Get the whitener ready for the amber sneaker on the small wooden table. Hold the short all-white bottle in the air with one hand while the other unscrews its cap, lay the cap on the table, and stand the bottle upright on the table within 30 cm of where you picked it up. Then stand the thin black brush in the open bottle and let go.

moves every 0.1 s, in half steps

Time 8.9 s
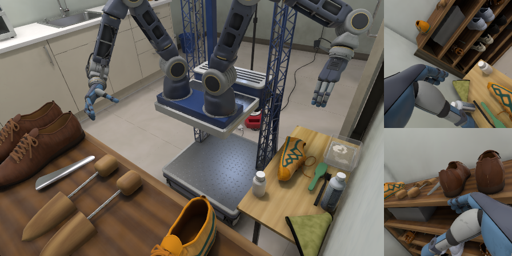C538 R413606429570537440435501424081t513490603i518589604m503590605r489590602e438529508 L596602415500600500564500577081t513510603i518411604m503411605r489410602e546527464

R501498502 L501498502
hold
Li501500500r500509501
Lm501500500r500536496
Li502500500m502500500r502554473
Lr502545457
Lr502522461
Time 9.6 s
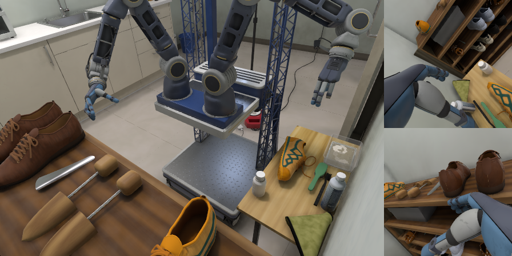C538 R413606429570537440435501424081t513490603i518589604m503590605r489590602e438529508 L596602415500600500564500577081t513510603i519411604m505411605r491463579e546527464

hold
hold
R503500500t500501500i500499500m500499500r500499500 L498500501t500499500i500501500m500501500r500499496
R513506491499496498500t500505501i500495501m500495500r500495500 L486506498502498506500t500488501i500515501m500512500
R527514479498492497500t500504501i500494501 L469514490504496512500t500488501
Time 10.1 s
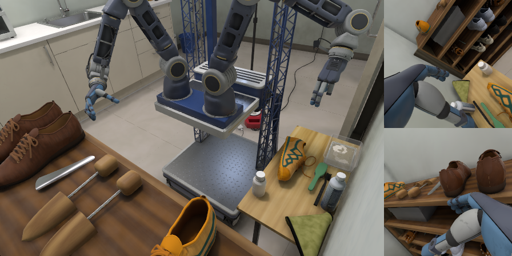C538 R414607428571537440435502424081t513491604i518587605m503588605r489588602e437529507 L594603415499600501564500577081t513508604i520415605m505413605r491466556e546527464

R544524462497488495500t500505501m500495500r500495500 L446522482508494521500t500486501i500513500m500512500
R561532448494484492500t500506501i500497501m500499500 L426530474511492529500t500495500i500504500
R575542436493478490500t500513502i500494501m500498500 L411536467511490534500t500494500i500504500m500505500
R583548430493474490500t500503501i500498500 L404536464512488538500t500496500m500505500
R588550426493474490500t500497499i500501499 L404534464515488539500t500489500i500505500r500500499
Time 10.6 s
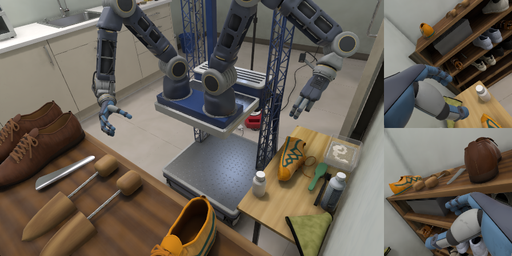C538 R431617414583529452449502414066t513502606i518579606m503583605r490583602e428537495 L574611407472596508556509582053t513494605i520429605m505427605r491466556e546528460

R588548426492476489500i500504499 L407534465516490537500t500498500i500501500
R587548432492476489500t500496499 L410532465518490536500t500488499i500506500m500506499r500500499
R586548438495476489500 L414530468520490535500t500503500i500498500m500501500r501500500
R590550447495476489500 L418528470522490536500i500498500m500499500
R594552456495478489500 L422526469522490536500r500500501
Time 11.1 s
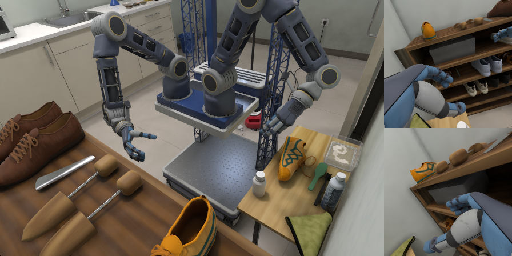C538 R455630397594517471470501404074t512496605i518583605m503583605r490583602e420554475 L549619398441578520544510589045t513489605i520431605m505431605r492466555e548531451

R597556468496480491500 L425526470524490534500
R602556478496482491500 L428524470525490532500
R605558490499484491500 L434520473523492530500
R608560498499484491500e526568436 L444516476521494527500
R608562500499484491500 L460512481514496520500
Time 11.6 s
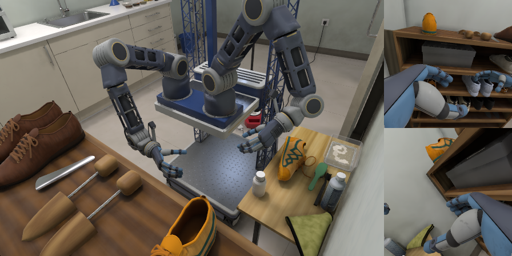C538 R482645392599508487487500401074t512496605i518583605m503583605r490583602e423572457 L530625390420553529535502594049t513492605i520430605m505429605r492466556e551538440

R608562500499484491500 L474506487509496513500
R609560502500484490500 L487502495
R609560502500484490500
R606560501499486491500
R602558502500486493500
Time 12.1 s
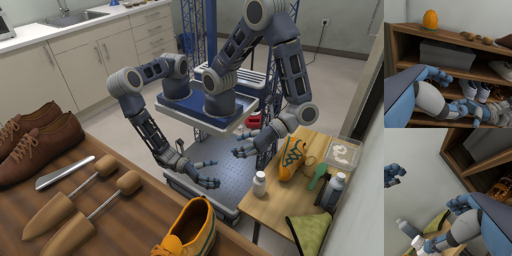C538 R508660392600499501501500400074t512496605i518583605m503583605r490583602e434594442 L526626388417547530534500594050t513492605i520430605m505429605r492466556e551540437

R590554503500488493500
R577548505499490496500
R562546505
R551542503500498500500
R539536504
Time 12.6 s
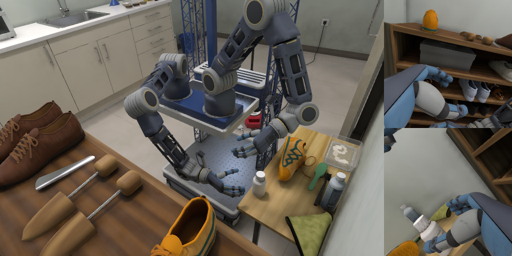C538 R531675393599495509509500400074t512496605i518583605m503583605r490583602e446611436 L526626388417547530534500594050t513492605i520430605m505429605r492466556e551540437

R528526505
R514512502
hold
hold
R498498501
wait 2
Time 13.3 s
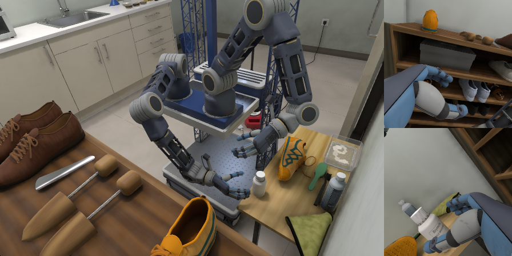C538 R534679394599495509509500400074t512496605i518583605m503583605r490583602e449615436 L526626388417547530534500594050t513492605i520430605m505429605r492466556e551540437

R500498503 L500496503
R500496503
hold
hold
hold
R517504503
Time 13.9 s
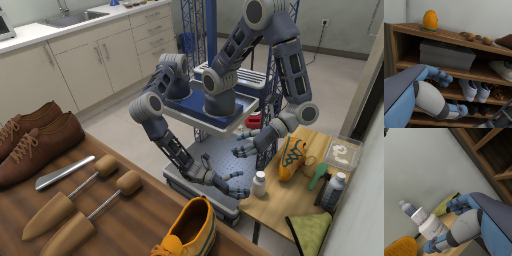C538 R534678394599495509509500400074t512496605i518583605m503583605r490583602e448615436 L526625388417547530534500594050t513492605i520430605m505429605r492466556e551539437

R534510503499500498500e528512495
R548506506
R552502505
R555500505
R555498505t500506500i500494500m500494500r500494500
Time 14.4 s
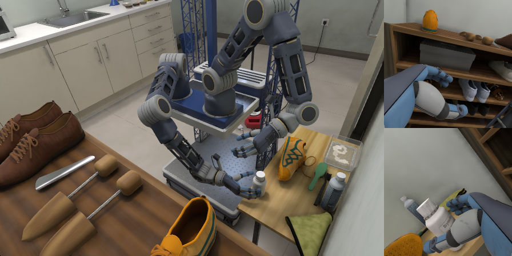C538 R546680395599494509509500400074t512496605i518583605m503583605r490583602e457618434 L526626388417547530534500594050t513492605i520430605m505429605r492466556e551539437

R551496506t500512500i500487500m500488500r500488500
R541498506i500488500m500488500r500488500
R522498504t500510500i500488500m500488500r500488500
R508498501t500511500i500488500m500488500r500488500
Rt500511500i500488500m500488500r500488500
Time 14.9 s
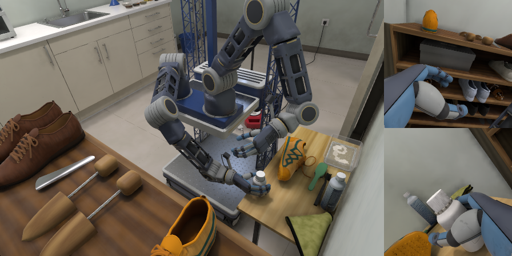C538 R554680395599494509509500400047t513509605i518568605m503568605r490569602e462620434 L526625388417547530534500594050t513492605i520430605m505429605r492466556e551539437

Rt500510500i500488500m500488500r500488500
Rt500510500i500495500m500495500r500495500
Rt500498500i500500499m500495500r500494500
Ri500501500m500495500r500494500
Rm500495500
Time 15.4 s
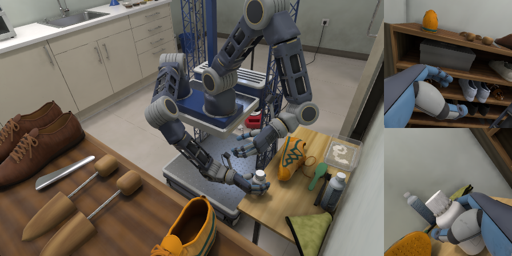C538 R555680395599494509509500400028t512516605i518559605m503555606r490554603e462620434 L526625388417547530534500594050t513492605i520430605m505429605r492466556e551539437

Rt501515497i500494499m500498499r500498500
Rt503534489i499483495m500495497r500496498
Rt506546476i499475489m500490494r500495498
Rt505542477i499474489r501490496
R498490501t505537480
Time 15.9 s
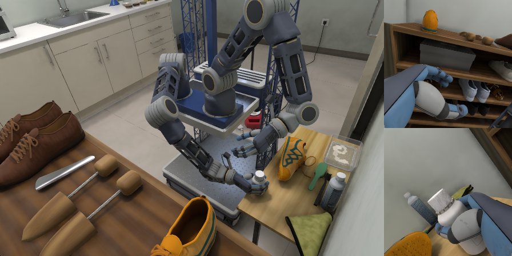C538 R555680395599494509509499400010t514528601i516554603m503547602r489551601e462620434 L526625388417547530534500594050t513492605i520430605m505429605r492466556e551539437

R497476500t504534482
R496458498i499478492m501495498
R492446499500498500500t504536480
R479438495500490500500
R463438492500478500500
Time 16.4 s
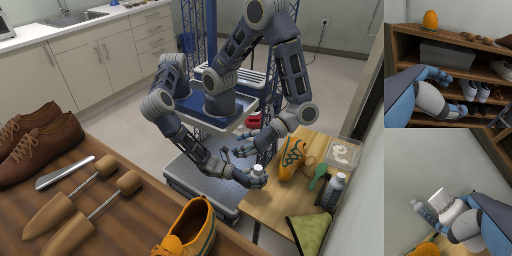C538 R552669395599494512512500401008t513528602i520552602m504546601r490550601e459610434 L526625388417547530534500594050t513492605i520430605m505429605r492466556e551539437

R450438491500470500500 L500502503501502504500
R442436490500468500500 L500510503504504509500
R444438490500468500500 L500518503506508513500
R449444490500470500500 L500522503507510517500
R463454489500480500500 L498522504507508517500
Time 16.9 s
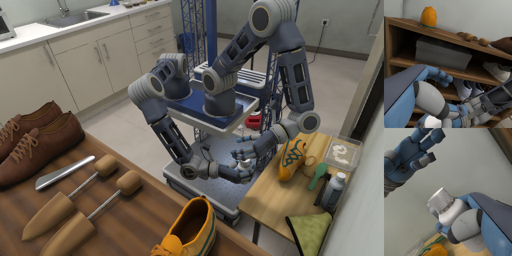C538 R538654392592494539539500408008t513528602i520552602m504546601r490550601e452596436 L526629389415538536539500592050t513492605i520430605m505429605r492466556e555545432

R476466487 L498518504505508514500
R489478491500498500500 L498512504504506509500
hold
R500496503
hold
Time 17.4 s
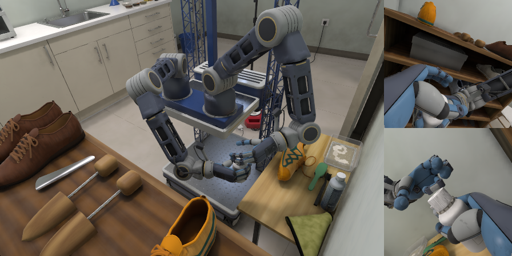C538 R535649390590494542542500409008t513528602i520552602m504546601r490550601e451593437 L526632389414531540542500591050t513492605i520430605m505429605r492466556e558549428

hold
hold
hold
R501498502
hold
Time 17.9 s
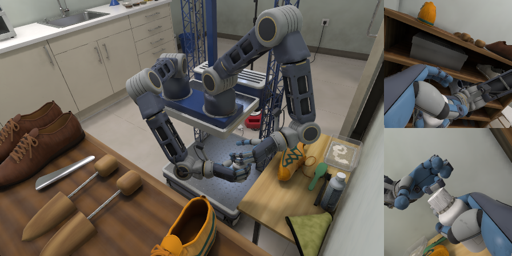C538 R535649391591494542542500409008t513528602i520552602m504546601r490550601e451593437 L526632389414531540542500591050t513492605i520430605m505429605r492466556e558549428

hold
R501498502t505534481i497481493r501492497 L501500502t500499500i500501500m500501500
L500508500
R500498503501500502500 L500518500498500501500
L498526501
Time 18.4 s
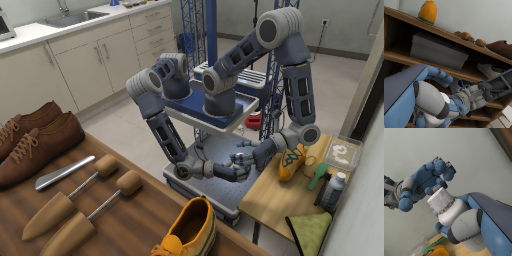C538 R535649390591494542542500409008t514528602i521552602m504546601r491550600e451593437 L526633389414531540542500591048t513491605i520430605m505430605r492466556e559551427

R500496503501500504500 L498528501t500495500i500505500m500505500
L498526501
R500496503501500502500 L500522503i500505500m500505500
L500512503t500496500i500505500m500505500
R501498502 Lt500496500i500505500m500505500
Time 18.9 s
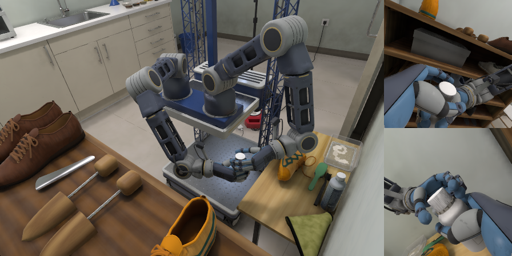C538 R535649391591496542542503409008t514528602i521551602m504546601r491550600e451592438 L525640389414530540542500591037t513486605i520436605m505436605r491466556e562555423

L501498502t500496500i500505500m500505500
Lt500496500i500505500m500505500
Lt500495500i500505500m500505500
Lt500495500i500505500m500505500
Ri495480492m500495497 Lt500495500i500505500m500505500
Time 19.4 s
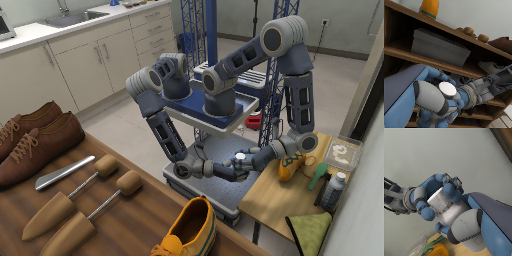C538 R535649391591496542542503409008t514528602i521551602m504546601r491550600e451592437 L525640389414531540542500591023t513480605i520444605m505444605r491466556e562555423

Lt500495500i500506500m500505500
Lt500495500i500506500m500505500
Lt500495500i500506500m500505500
Lt500499499i500502499m500501499
Lt501481493i498510496m500508496r500500498
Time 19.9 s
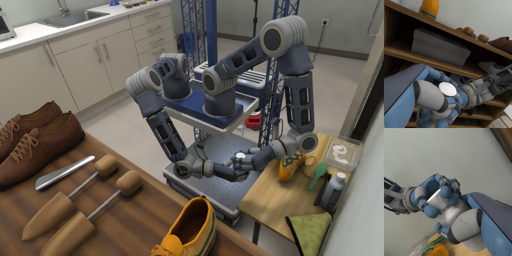C538 R535649391591496542542503409008t513527602i521551602m504545601r491549600e451592437 L525640389414531540542500591014t513475605i520449606m505449606r491466556e561555423

Lt504465482i497518491m499515491
L500498503500498500500t505462479i497519491m499518490r500500497
R498498501498506501500 L501498502500492500500t505462476i496518491m499518489r500500498
R500498500498514501500t505535481m500497499 L501498502500488500500t505463475m499518489r500499498
R500498500500520500500 L501498502500482500500i498518491
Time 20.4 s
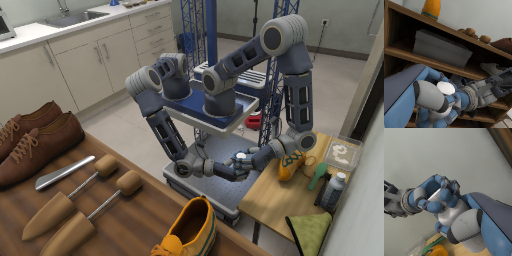C538 R535649390592496538538503408008t515528602i521551602m504545600r491548600e451591438 L525640389412531536538501592002t515468602i518454603m505454603r491463552e562555424

R499498498500522500500 L503498500500478500500t504464476i498519491m499516490r500499498
R499498498498526501500 L503498500502476499500t503465477
R499498498497528500500 L503498500502474499500
R499498498497530500500 L501498502502472499500
R499498498497534500500 L503498500500468500500t503466479
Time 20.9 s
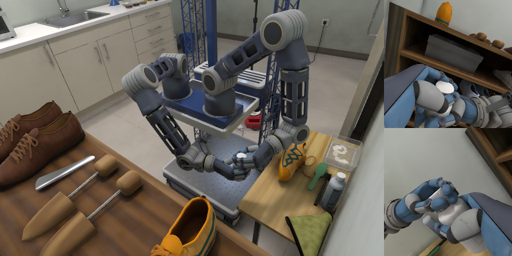C538 R536649389598496519519504402007t516528602i521551602m504544600r491547600e448589439 L525640388407531519520501598001t515468601i520454604m506455604r491461551e562552428

R498498497497538500500 L503498500501466502500
R499496496497540500500t502534481e512494499 L503498500501462502500t503467480i496518491m498513490
R499496496500544500500 L503498500500458500500t502469482i497517492m498512491
R498496497500546500500 L503498500500458500500
R498498497499542498500 L501498502500462500500t502468481m498513492r500501499
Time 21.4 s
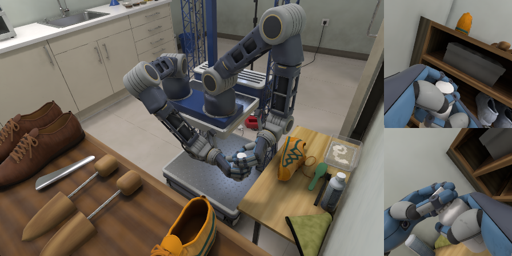C538 R536649387599497484484503401007t514528601i521551602m504544600r491547600e450588439 L525640387406531488487501599000t515468601i519454604m507456603r491461550e562549431

R499498498499536498500 L501498502501466502500t502467479i497519490m497513491e502494510
R497498500499522498500 L501498502501480502500
R498498501
L503498500500498500500t501466479i497517492m498514490
hold
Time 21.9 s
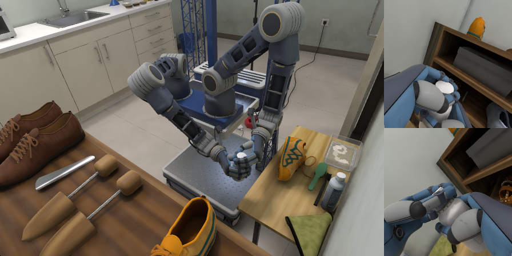C538 R536649385595497467468503405007t514528601i521551602m504544600r491547600e453589438 L525640386409531473472500596000t515467601i519455603m506456603r491462549e562548433

hold
Lt500473486i498514494m498511493
Lt500490496i500505498m499504498
Lt500501500i501499500m500499500r500500501
L501496502t500503500i500497500m499497500r500500501
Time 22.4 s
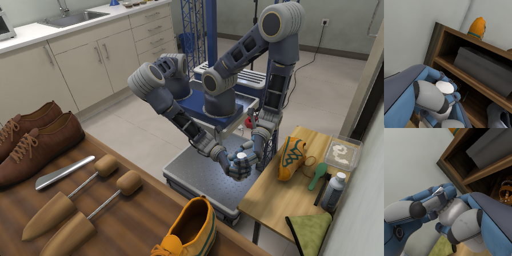C538 R536649385594497467468503405007t514528601i521551602m504544600r491547600e453589438 L525640386409532473472500596003t516470602i519453604m506454603r491462549e562548433

Lt500504500i500496500m500496500r500500501
Lt498513502i500487501m501484501r500502502
Lt497516502i501485501m500482501r501504504
Li501489501m499485501
L500498503t498504501i501496501m498496501r501502503
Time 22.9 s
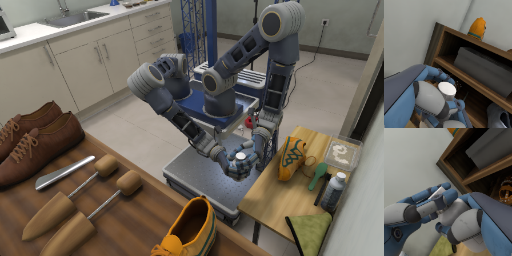C538 R535649385594496467468503405007t514528601i521551602m504544600r491548600e453589438 L525640386409531473472500596035t513485604i520438605m506436605r492465553e562548433

Lr500501502
L500498503499504498500t500504500i500494500m500496500
R502498503500494500500 L501498502502526489500t500505500i500493500
R502498503500486500500 L504496502503552476500t500505500m500495500
R501498504500480500500i496480492 L506494501500576461500r500500501
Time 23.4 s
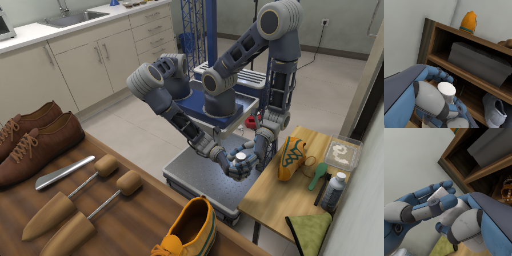C538 R536649386596495472472503404007t514528601i521551602m504544600r491548600e452589438 L525640387408539491490501600046t512490604i520431605m505431605r492466555e560546434

R501498504500476500500 L507496500493594451500
R501496504498476501500 L509494499484602450500
R500498503500474503500i501484495r500495498 L507494500477604453500
R499498506501474502500i502485496m500498499r500498500 L502492499467604457500
R499498506500474500500 L499492498460604464500
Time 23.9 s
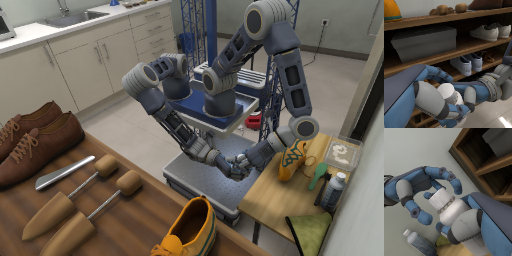C538 R536649387600496494494503400007t513529601i516553603m504543600r490545599e448589439 L528640388455576546573502568047t512491604i520431605m505431605r492466556e549544429

R498498504500474500500t505533482i501480493r500499500 L500490500454604473500
R500498503500474500500 L498490501451604483500
R501496504500474500500 L496490505448604495500
R501498504498474501500i499479492r500496498 L497490507448604502500
R499498506498476501500 L499492508450604513500
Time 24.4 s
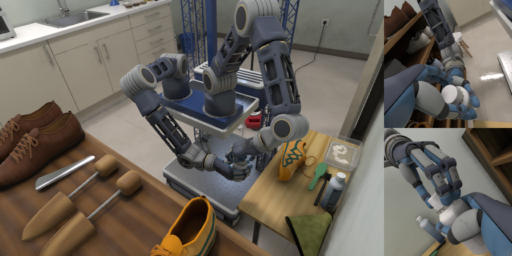C538 R536649389598496518518503402007t513528601i519552603m504543600r490546600e446590439 L529639387504597522598501479047t512491604i520431605m505431605r492466556e542542429

R499498506500476500500r500495498 L500492507458604520500
R499498506500474500500i496479491r500494498 L502496506475604517500
R498498504500474500500 L500498503491600509500
R500498503500478500500 L497498502498586501500
R500498503500484500500i498481493r501495498 L500498503500566500500
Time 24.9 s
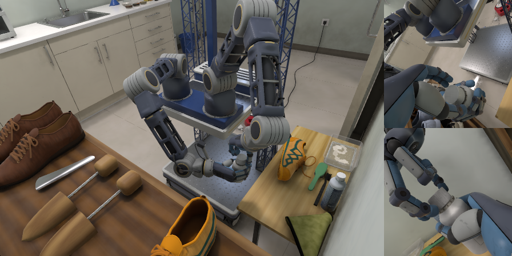C538 R535649390592496539539503408006t513528601i518551602m504543600r490546599e449592438 L529638387500600500543500410047t512491604i520431605m505431605r492466556e540543426

L500498503500538500500
R500498503500498500500
R501496502i497480492
L501498502
hold
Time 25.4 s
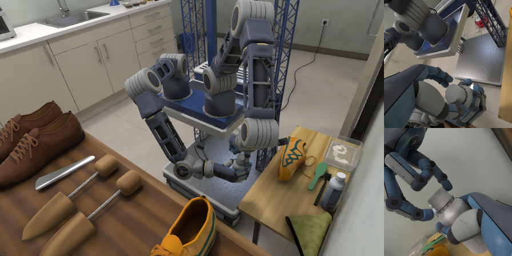C538 R535649390590496543543503410007t514528601i519551602m504543600r490546599e450593438 L529638387500600500527500404047t512491604i520431605m505431605r492466556e539543425

hold
R504496502498500494500 L501498502t500499500i500501500m500501500
R504496502498500487500 L502500499499498498500t500495500i500505500m500505500
R506498501499500484500 Lt501487499i499506500m500506499r500500499
R506498501497500485500 L500500500t500495500i500504500m500504500
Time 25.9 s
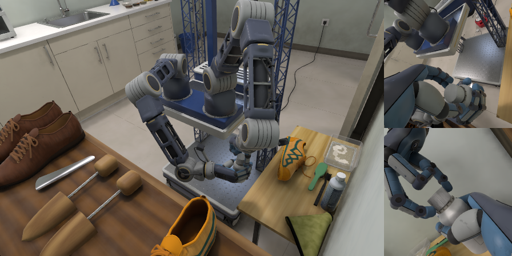C538 R536649390590489543543499410007t514528601i519551602m504543600r490546599e450597437 L529638386500600500528500404039t513486604i520434605m505434605r492466556e539544425

R504496502498500490500 Lt500496500i500505500m500505500
L501498502t500498500i500505500m500504500
Lt500497500i500505500m500505500r500500501
Lt500497500i500505500m500504500
Lt500493499i500504499m500504499
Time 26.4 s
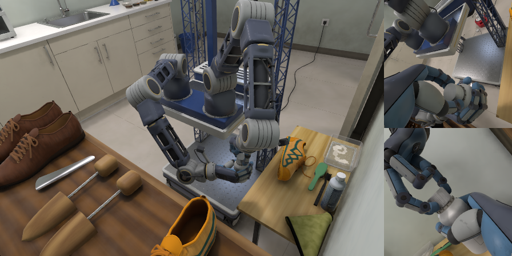C538 R536648390589485543543496410007t514528601i519551602m504543600r490546599e450599436 L529638386500600500528500404028t513481604i520440606m505441605r492466556e539544425

Lt502475492i498513497m500511496r500500498
Lt505461482i497520493m499518492
L500498503500496500500t505465484i498518494m499516493
R500498500500508500500 L500498503500472500500t504468486i498518494r500500498
R502498499500518500500 L500498503500444500500t503473489i499515495m501513495r500500498
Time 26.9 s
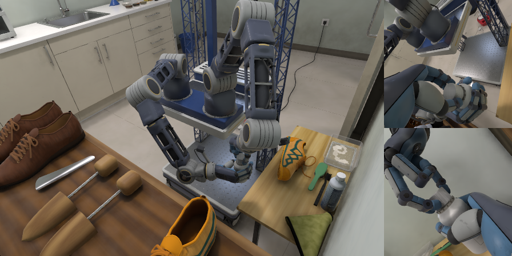C538 R536648390590486541541496409007t514528601i519551602m504543600r490546599e449599436 L529639386500600500536500407023t513478604i520442605m504443605r492466553e539544425

R503498498500526500500 L501496502500414500500t502480494i498512497m501510497r500500498
R503498498500530500500 L501496502500394500500t502485496i499509498m501507498r500500498
R502498496500534500500 L501496502500386500500t502489498i498506499m500505499r500500498
R503496498500534500500 L501496502498386501500t502492498i499505499m500504499r500500498
R503498498500534500500 L501496502498386501500t502494499i499504499m500503499r500500498
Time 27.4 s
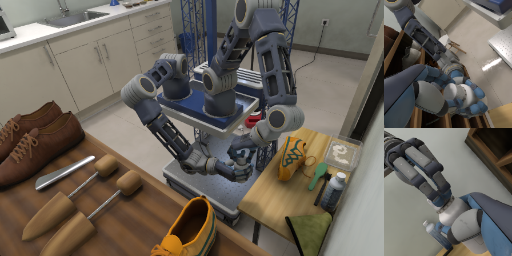C538 R537648388598485515514496401007t514528601i519551602m504543600r490546599e444599438 L529638386500600500596500472025t512480604i520442605m505442605r492466550e543538435

R500498497500534500500 L501496502498384501500t501495499i499503499m500502499r500499498
R500498497500534500500 L501498502500384500500t501494499r500499499
R500498497498534501500 L501496502500386500500t501490498i499505499m500504499
R500498497498532501500 L501496502500392500500t502486496i499508498m500506498r500499499
R500498497500530500500 L500496500498398501500t503482495i499510498m500508498
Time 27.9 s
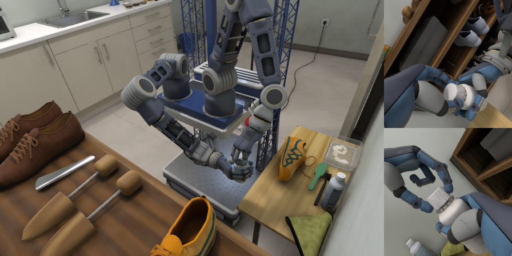C538 R537648386598486485484496401007t514528601i519551602m504543600r490546599e445600438 L530638386500600501572500569025t512480604i520442605m505442605r492465549e537529451

R500498497500526500500 L501496502497412500500
R500498500500522500500 L501496502499428498500r500499499
R500498500500516500500 L501498502500450500500t501490498i499505499m500504499
R501498502500508500500 L501498502500474500500t500499500i500501500m500500499r500500501
Lt500502500i500498500m500498500r500501501
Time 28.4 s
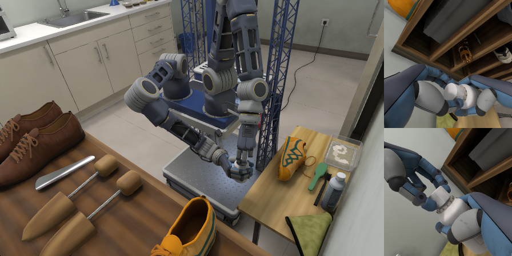C538 R537649384594486468467496406007t514528601i519551602m504543600r490546599e447602437 L530638386500600500524500597026t513480604i520442606m505442605r492464547e531526458

Lt500504500i500496500m500496500
hold
hold
Lr500501502
Lr500501504
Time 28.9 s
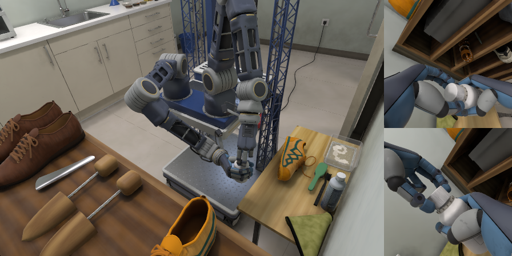C538 R537648384594486468467496406007t514528601i519551602m504543600r490546599e447602437 L530638386500600500523500597033t512484604i520438606m505438605r492465549e530526458

R500498503500496500500 L501498502500510500500t500507500i499493500m500492500r500501505
R500498503500488500500 L500498500500532500500r500501505
R501498504500480500500 L500498500498554501500t500506500m500494500
R502498506500472500500e491488504 L498498501498580501500r500500502
R500496507500464500500 L500498503500598500500
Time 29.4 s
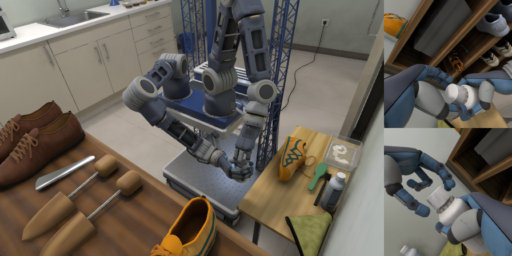C538 R537649386597485481480496402007t514528601i519551602m504543600r490546599e445600437 L529638386500600499558501582047t512490604i520431606m505431605r492466555e535527454

R500496507500460500500t503533483r500496499 L502498503502608499500
R497498507498460501500 L502500503502612499500
R499498506498460501500 L500500503500612500500
R497498507500460500500 L500500503500612500500e511536436
R499500508501460502500 L500498503500612500500
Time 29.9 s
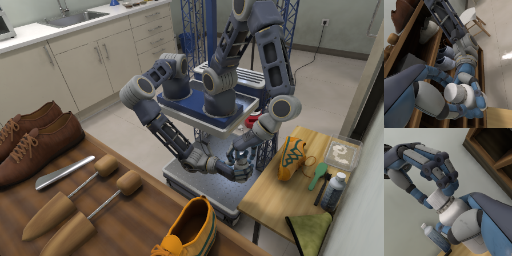C538 R537648388597485517517496401007t513528601i519551602m504543600r490546599e443600438 L530638386500600500600500495047t512491604i520431606m505431605r492466555e542535439

R499498508500460500500 L500498503500608500500
R500496507500466500500 L500498503500592500500
R499498506500474500500 L500498503502572499500
R499498506498486501500 L500498503502540499500
hold
